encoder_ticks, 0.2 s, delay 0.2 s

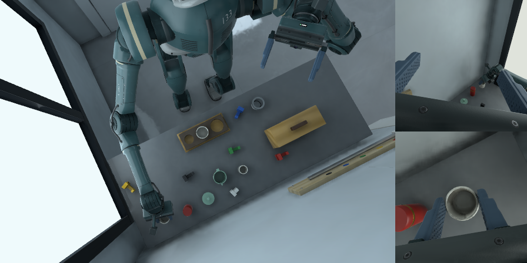R joints 50 30 -31 53 -143 65 11, 673 -380 81, 48 -5 -87, -11 -99 0, 46. L joints 70 42 -10 144 -111 84 30, 359 123 577, 76 -64 -7, -64 -74 -20, 110. Torso joints 446. Base. Camera 504 -159 1213, -11 3 -99, 33 94 -1
2621,2387,1694,2652,421,2787,2170,46,2847,2526,1939,3683,785,3000,2390,110,446,0,0,2048

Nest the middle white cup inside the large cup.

2529,2475,1710,2958,499,2916,2158,36,2847,2526,1939,3682,785,3001,2390,110,446,0,0,2048
